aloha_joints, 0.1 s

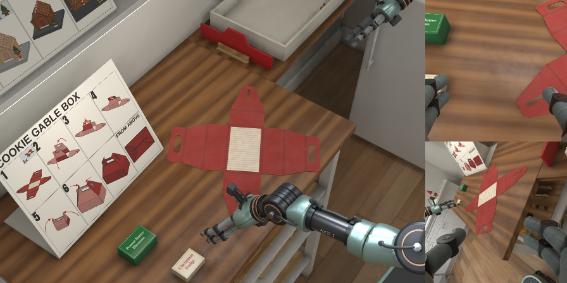R joints 19 12 76 72 -82 64, 570 -124 1057, 22 86 -47, 48 -51 -71, 71, tips 0 -46 146, 12 42 146, -12 42 146. L joints -14 48 88 44 -35 98, 495 527 954, 63 7 -77, 11 -99 0, 115, tips 0 67 146, 12 -66 146, -12 -66 146. Torso joints 906. Base. Camera -74 1204 2280, 43 -48 -76, -75 -67 0
[-0.249, 0.843, 1.529, 0.761, -0.603, 1.702, 0.91, 0.000, 0.067, 0.146, 0.012, -0.066, 0.146, -0.012, -0.066, 0.146, 0.327, 0.208, 1.331, 1.262, -1.434, 1.113, 0.56, 0.000, -0.046, 0.146, 0.012, 0.042, 0.146, -0.012, 0.042, 0.146, 0.906, 0.000, 0.000, 0.000]

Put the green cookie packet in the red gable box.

[-0.237, 0.842, 1.515, 0.773, -0.598, 1.686, 0.92, 0.000, 0.067, 0.146, 0.012, -0.066, 0.146, -0.012, -0.066, 0.146, 0.373, 0.202, 1.299, 1.234, -1.503, 1.278, 0.50, 0.000, -0.044, 0.146, 0.012, 0.043, 0.146, -0.012, 0.043, 0.146, 0.906, 0.000, 0.000, 0.000]
